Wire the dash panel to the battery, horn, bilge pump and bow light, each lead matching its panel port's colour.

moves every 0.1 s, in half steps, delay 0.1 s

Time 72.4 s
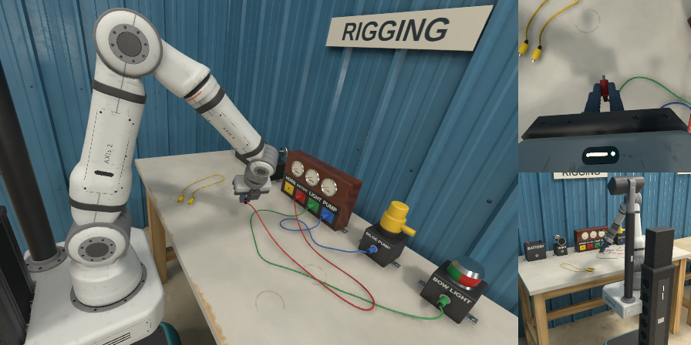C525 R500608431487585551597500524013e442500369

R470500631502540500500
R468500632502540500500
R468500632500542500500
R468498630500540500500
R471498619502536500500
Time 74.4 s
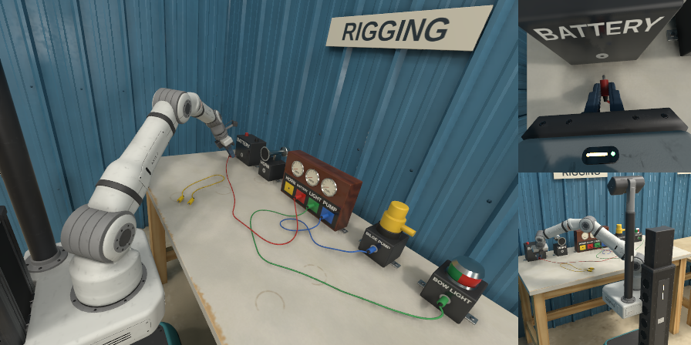C525 R481615542544585530557500418013e438539437

hold
hold
R513496509
R526494518
R528498520
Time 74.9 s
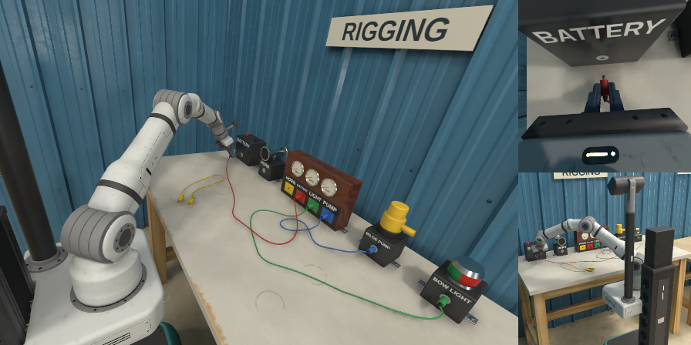C525 R483615543544585530556500417013e440542439

R522498516
R517498512
R517500510
R517500512
R517498512
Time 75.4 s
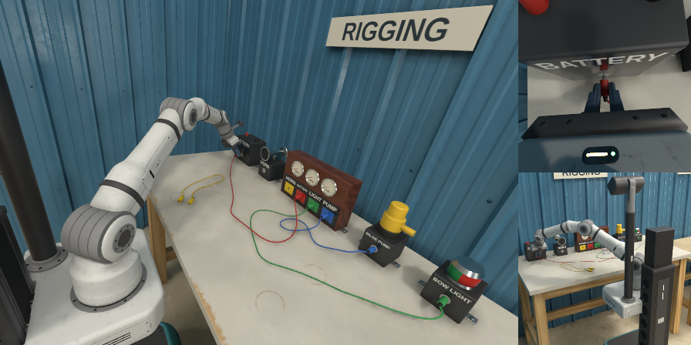C525 R488615547543585530556500417013e442546441

R519500514
R522502516
hold
hold
R509500505502500498500
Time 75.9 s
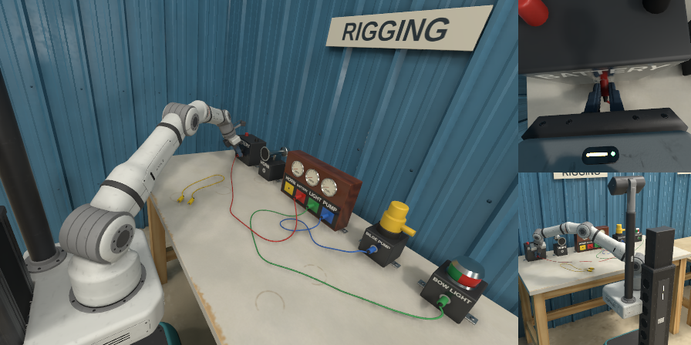C525 R490615548543586528556499417013e443550443

R500500500502500500500
R498498498
R498498498500500500500
hold
hold
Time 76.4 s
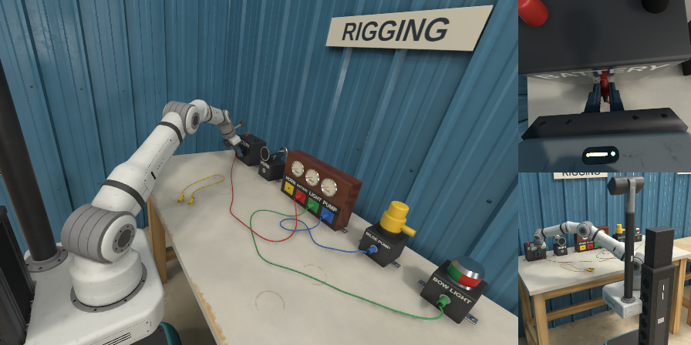C525 R490615548542586529556500417013e443549442

R498498498500500500517
hold
hold
hold
R500500500
hold
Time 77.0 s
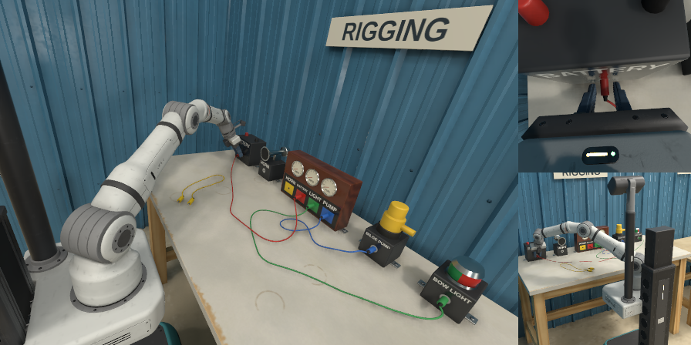C525 R490615548542586528556500417030e443549442

hold
hold
R489478491500504500505
R478458478500512500500
R467448445500532500500
R464456411500552500500
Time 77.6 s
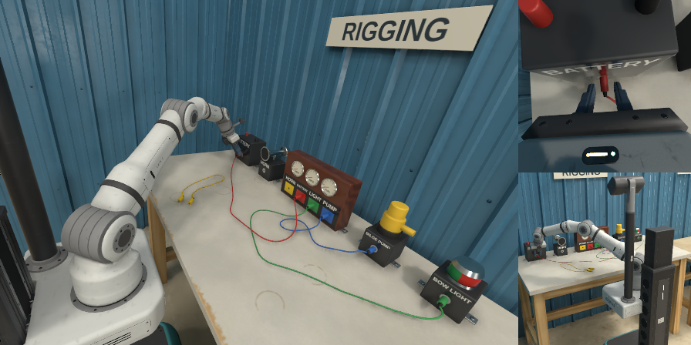C525 R487611546543586527553500415035e441545441

R461468385500564500500
R462480373500568500500
R466494371498570500500
R466500369498570500500
R468504366498572498500
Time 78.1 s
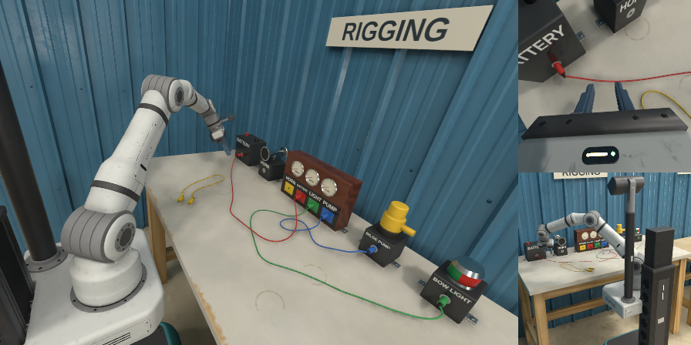C525 R477604514551586498495501400035e433526426

R466504367498572498500
R464508369498570500500
R464508369498570500500
R464508369498572500500
R464510369498572500500
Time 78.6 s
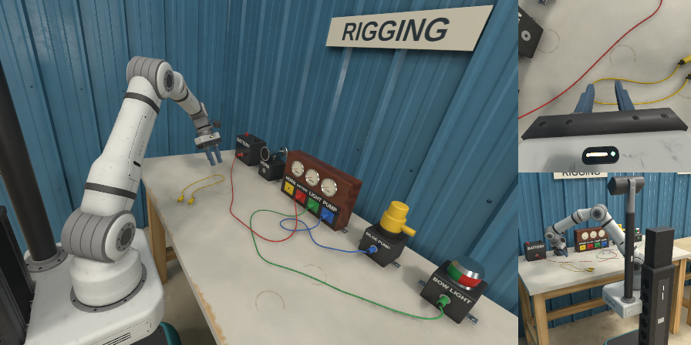C525 R468605483543585470442501419035e431518417

R462512371498570502500
R462514373498570502500
R463518379498568500500
R466522391498564500500
R474524418498550500500
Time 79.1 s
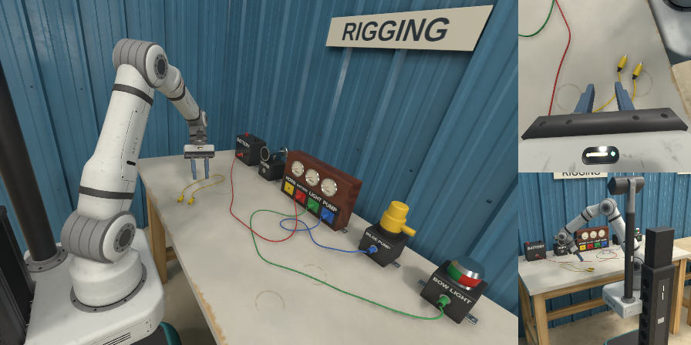C525 R456609447514585450404501474035e432508400

R485524445498534502500
R491516473
R497506490
R500500500500502500500
hold
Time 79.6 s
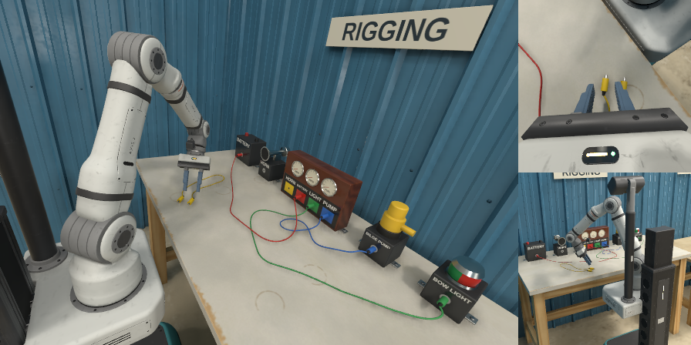C525 R453614437503585447400500494035e433507398

R500500500
R500504498
R501520494
R503538488
R503540488
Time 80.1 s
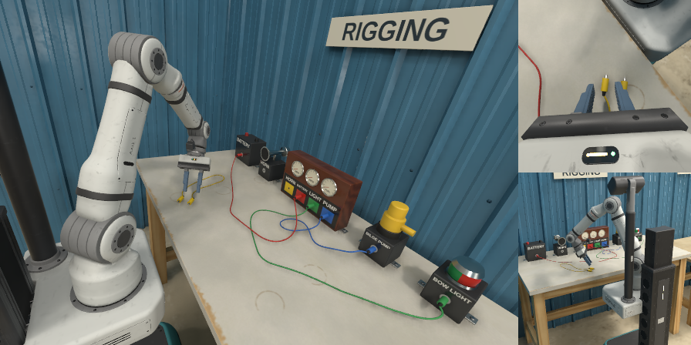C525 R453615437503585447400500495035e433507398

R501532490
R499522494
R500514498
R500506502
hold
